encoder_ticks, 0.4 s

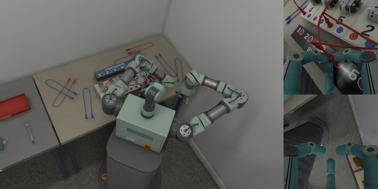R joints 110 42 -100 127 -108 101 -31, 383 -170 186, 0 0 -100, -13 -99 0, 24, tips 0 -20 132, 17 10 133, -17 10 132. L joints 91 0 -121 85 -129 141 48, 404 131 57, -27 73 -62, 94 35 0, 9, tips 0 15 134, 10 -6 132, -6 -8 131. Torso joints 380. Base. Camera -649 -85 1540, 57 11 -81, 35 -93 11
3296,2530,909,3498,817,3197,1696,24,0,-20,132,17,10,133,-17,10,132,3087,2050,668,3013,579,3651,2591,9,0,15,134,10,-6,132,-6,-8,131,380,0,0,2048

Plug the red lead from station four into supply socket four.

3297,2530,909,3499,817,3198,1697,24,0,-20,133,18,10,132,-17,10,132,3066,2140,781,3105,552,3572,2674,0,0,7,129,3,-2,127,-3,-2,127,380,0,0,2048
